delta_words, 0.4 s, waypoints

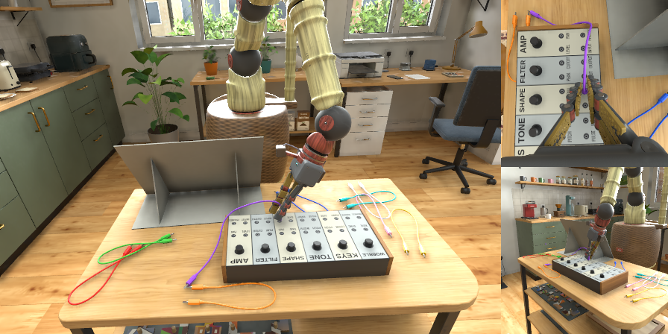R 62 482 627, -44 90 -1, -3 0 100, 10. Base. Camera 576, -2 48 88, 100 4 0

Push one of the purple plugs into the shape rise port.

R left 3 down 10 away 1 tipright 1 close 4 B500500500
